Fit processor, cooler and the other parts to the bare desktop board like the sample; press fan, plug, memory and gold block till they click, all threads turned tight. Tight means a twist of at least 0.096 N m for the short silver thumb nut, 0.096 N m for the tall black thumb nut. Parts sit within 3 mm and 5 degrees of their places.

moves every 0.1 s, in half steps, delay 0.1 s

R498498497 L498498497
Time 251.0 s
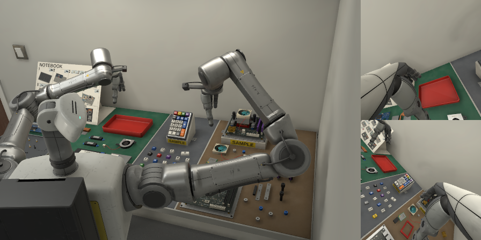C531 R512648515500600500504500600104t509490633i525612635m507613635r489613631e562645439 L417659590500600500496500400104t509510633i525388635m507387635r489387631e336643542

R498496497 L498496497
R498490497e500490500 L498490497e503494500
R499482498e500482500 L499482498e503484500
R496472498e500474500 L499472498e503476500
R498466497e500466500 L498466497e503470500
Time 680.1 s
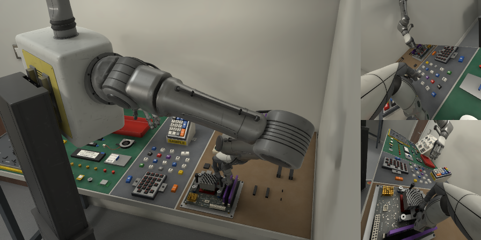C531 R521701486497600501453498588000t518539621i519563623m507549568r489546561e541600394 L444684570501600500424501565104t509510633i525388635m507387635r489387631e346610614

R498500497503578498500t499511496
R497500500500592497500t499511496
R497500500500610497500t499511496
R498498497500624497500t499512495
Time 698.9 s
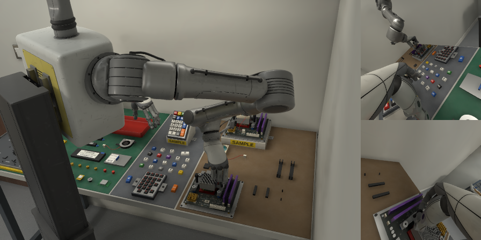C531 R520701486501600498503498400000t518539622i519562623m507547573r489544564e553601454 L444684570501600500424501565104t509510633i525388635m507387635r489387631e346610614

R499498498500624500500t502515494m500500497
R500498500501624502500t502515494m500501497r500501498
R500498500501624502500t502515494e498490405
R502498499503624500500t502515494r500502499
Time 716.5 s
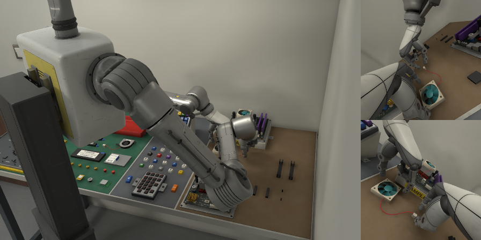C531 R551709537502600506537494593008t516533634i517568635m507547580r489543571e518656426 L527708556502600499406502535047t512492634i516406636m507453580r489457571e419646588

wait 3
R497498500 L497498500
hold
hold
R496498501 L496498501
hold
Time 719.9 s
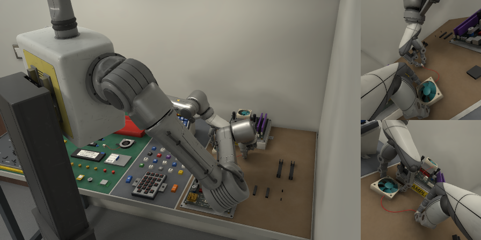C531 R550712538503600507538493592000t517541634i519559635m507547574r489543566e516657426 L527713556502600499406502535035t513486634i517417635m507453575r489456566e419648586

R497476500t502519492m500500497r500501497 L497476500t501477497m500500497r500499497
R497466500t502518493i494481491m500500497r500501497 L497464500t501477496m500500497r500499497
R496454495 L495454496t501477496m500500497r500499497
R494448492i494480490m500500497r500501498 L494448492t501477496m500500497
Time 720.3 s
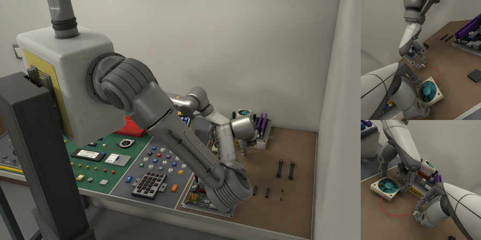C531 R550707538503600507538493592000t517542633i525558636m507547571r489544563e518656426 L527708556502600499406502535035t513486634i517417635m507453571r489455563e419646588

R493452490i498480490m500501497 L493452490t501478497m500499497r500499498
R493462490 L493462488t501478497
R494478492t505520492i501481491r500502499 L494480492t501478497r499499499
Lt501478497
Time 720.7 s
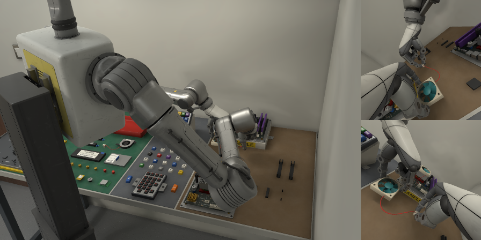C531 R549699536503600507538492592000t517541634i523558635m507548568r489545561e520653423 L527699554502600499406503535035t513486634i517417635m507452568r489454560e418644590

Rt505520492r500501499 Lt501478497r500499500
Rt505519492i503482492 L497498500t501478497
Rt505519492 L497496500t501478497
R497492500t505519492 L497492500t501478497
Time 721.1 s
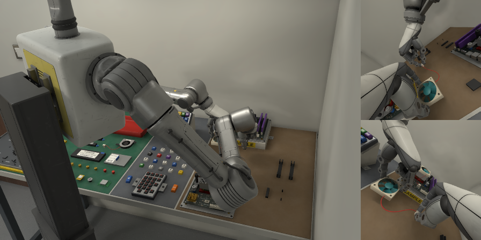C531 R549699535503600507538493592000t517541634i517559635m507548568r489547560e520653422 L526699554502600499406502535035t513486634i517417635m507452568r489453560e418644590

R497488500t505519492 L497488500t501478497
R497484500t505519493 L496484498t502478497
R494482499t505519493 L496482498t502478497
R491480494t505519493 L495480494t502478497
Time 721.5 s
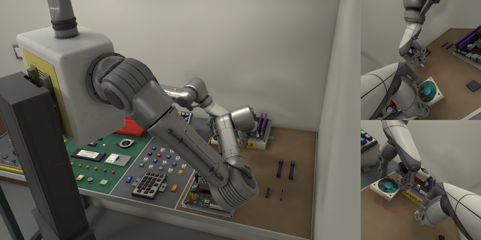C531 R549697535503600507538493592000t517541633i517559635m507548568r489547560e521652422 L526697554502600499406502535035t513486634i517417635m507452568r489453560e418644591

R488482487t505519492 L495480489t502478497
R482482476t505519492 L492480479t502478497
R476482468t505519492 L489482471t502478497
R468484456t505519493 L486482461t502478497
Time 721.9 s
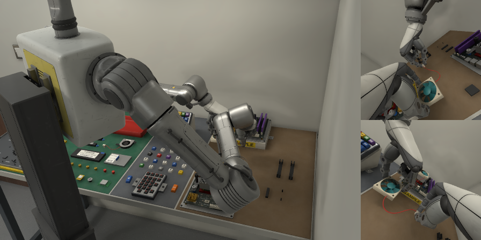C531 R547693532503600507538493592000t517541633i517559635m507548568r489547560e521652419 L526693551502600499406502535035t513486634i517417635m507452568r489453560e419643591

R461484447t505519493 L484482455t502478497
R454488437498498501500t505519493 L484484445t502478496
R449490430t505519493 L482486439t502478496
R445494421t505519492 L479488431t502478497
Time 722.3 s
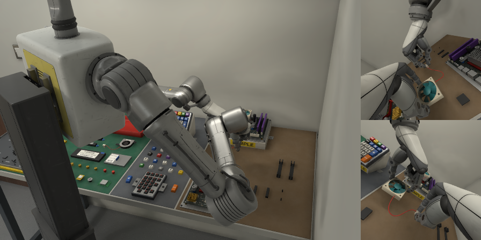C531 R538690519503600507537493593000t517541634i517559635m507548568r489547560e516650405 L523690539502600499406502535035t513486634i517417635m507452568r489453560e419647587

R442494416500498500500t505519492 L477490425t502478497
R438498411t505519492 L476492423t502478497e512518469
R435502411t505519493 L476492423t502478497
R436506413 L476496423t502478497
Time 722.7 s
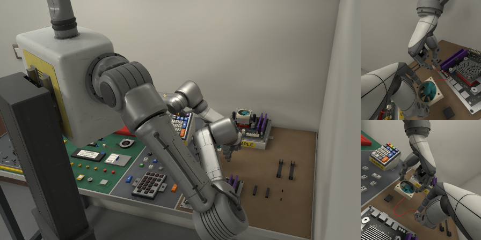C531 R528690503503600507536492593000t517541633i517559635m507548568r489547560e509648391 L519689526502600499406502535035t513486634i517417635m507452568r489453560e420650582

R439508416 L477496425t502478497
R442510421498498501500 L478498429t502478497
R446514426 L480500435t502478497
R452518434 L482504441t502478497
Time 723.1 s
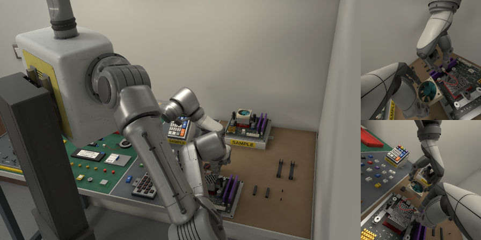C531 R516692486503600507536493593000t517541634i518559635m507548568r489547560e496642374 L515688511502600499406502535035t513486634i517417635m507452568r489453560e422655574

R458518442 L484504450t502478497
R466520453 L487504458t502478497
R473522463 L488504467t502478497
R480524473 L491506477t502478497
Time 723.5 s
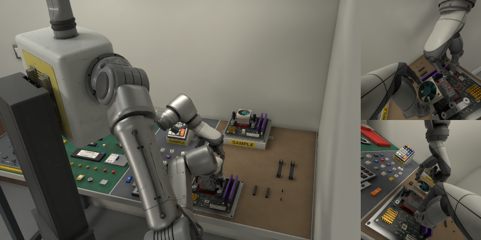C531 R508696475502600507535493593000t517541634i518559635m507548568r489547560e484636363 L512689501502600499406502535035t513486634i517417635m507452568r489453560e423658567

R484524482 L494506485t502478497
R490522490 L496504491t502478497
R494520495 L498504497t502478497
R497520500 L497504500t502478497i501521496
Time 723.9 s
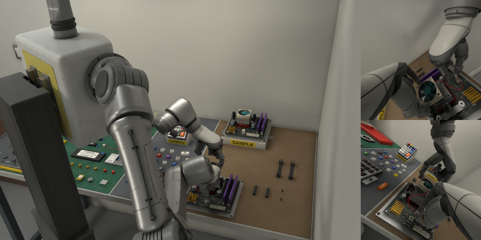C531 R506701471502600506535493593000t517541634i518559635m507548568r489547560e478636361 L512691498502600499406502535035t513486634i517417635m507452568r489453560e423659565

R498518501 L497504500t502478497
R498514501 L496506501t502478497
R496510501 L497508500t502477497
R496506501 L498508501t502477496
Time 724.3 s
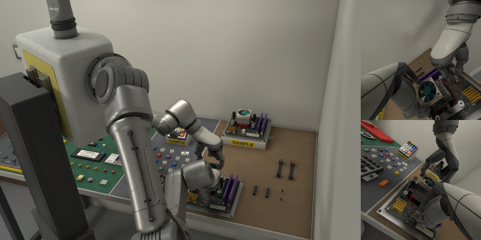C531 R506705471502600506535493593000t517541634i518559635m507548568r489547560e477637362 L512693498502600499406502535035t513486634i516417635m507452568r489453560e422660564

R497504500 L497504500t502477496
Lt502477496
R497500500 L497500500t502478497
Lt502478497
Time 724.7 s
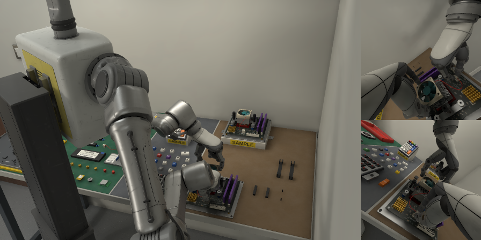C531 R506706471502600506535493593000t517541634i518559635m507548568r489547560e477638362 L512693498502600499406502535035t513486634i516416635m507452568r489453560e422660564

Lt502478497
Lt502478497
Lt502478497
Lt502478497
Lt502478497
R497500500502498499500 Lt502478496
R499502498502498496500 Lt502478496
R498504497504498495500 Lt501478497
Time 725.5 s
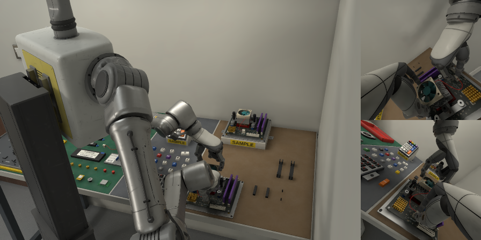C531 R506706471502600507535493593000t517541634i518559635m507548568r489547560e476638362 L512694498502600499406502535035t513486634i516416635m507452568r489453560e422660564

R497506500 Lt501478497
R497510500502498499500 Lt501478497
R498508501 Lt501478497
Lt501478497
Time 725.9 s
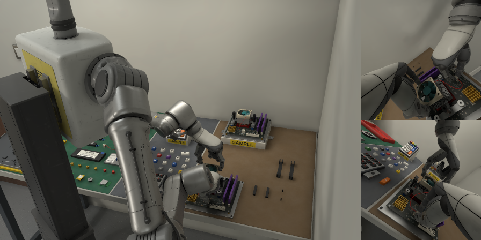C531 R506707471504600508534491594000t517541634i518559635m507548568r489547560e475638361 L512694498502600499406502535035t513486634i516417635m507452568r489453560e422660564

R497500500 Lt501478497
Lt501478497
Lt501478497
Lt501478497
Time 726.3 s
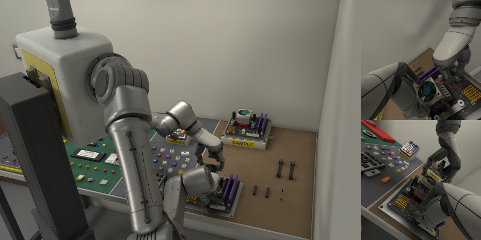C531 R506708471504600508533491594000t517541634i518559635m507548568r489547560e475638361 L512694498502600499406502535036t513486634i516417635m507452568r489453560e422660564

Lt501478497
Lt501478497
Rt503514495i502486495 Lt501478497
Rt501505498i501495498 Lt501478496
Rt500499500i501500500 Lt501478496
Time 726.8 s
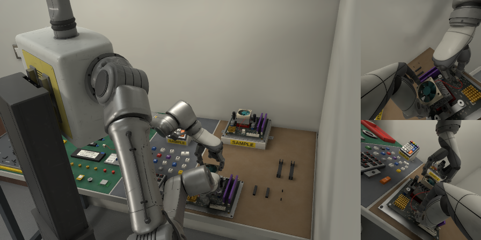C531 R506708471504600508533491594000t517541634i517560635m507548568r489547560e475638361 L512694498502600499406502535036t513486634i516417635m507452568r489453560e422660564

Ri500501500 Lt501478497
Rt500499500 Lt500478497
Ri500501500 Lt500478497
Rt500497500i500502500 Lt500478497
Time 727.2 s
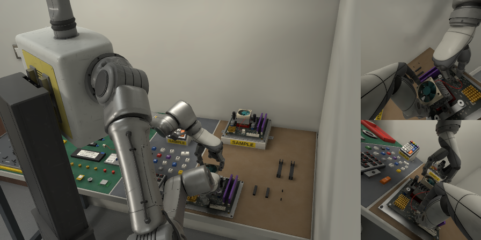C531 R506708471504600508533491594000t517539634i518562636m507548568r489547560e475638361 L512694498502600499406502535036t513486634i516417635m507452568r489453560e422660564

Ri499503499 Lt500478497
Lt500478497i503521496
Ri499502500m500499505r500498504 Lt500477496
R498496501i500502501r500497507 Lt500478497
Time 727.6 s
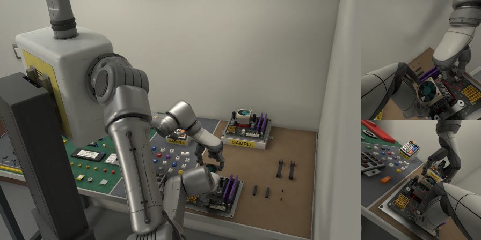C531 R506708471504600508533491594004t516537634i517564635m507548568r489547560e475638361 L512694498502600499406502535036t513486634i516417635m507452568r489453560e422660564

R497484500500500503500t500499501m500498505r500497507 L493500493t500478497
R496472495499500506500m500500506r500499506 L491502484500500503500t500478497
R493476483497502517500t500499500m500500505r500500504 L490504480498500504500t500478497
R491488474496502525500m500501505r500500503 L491504481t500478497
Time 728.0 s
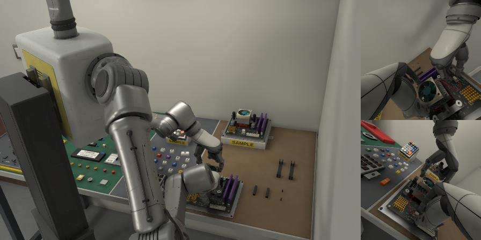C531 R506705470502600508534492594005t516536634i517566636m507546574r489543568e477636360 L511694496501600499406502535035t513486634i517416635m507452568r489453560e422660563

R495496479497502520500 L493502488498500501500t500478497
R497498492499500508500m500500502 Lt500478497
Lt500478497
Rm500500501 Lt500478497
